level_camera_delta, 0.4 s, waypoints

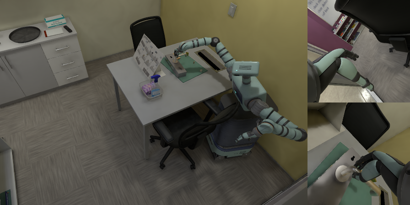R 261 1296 1767, 2 100 2, -37 -1 93, 12, tips 10 27 104, 21 50 105, 4 52 105. L 651 1266 761, -1 100 0, 99 1 16, 81, tips 13 10 103, 18 -89 104, 3 -89 105. Base. Camera 1440, 2 75 66, 100 -2 0

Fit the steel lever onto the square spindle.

R499512499500500499489t505525490i497488495m500487494 L498500500500500500500 B500500500
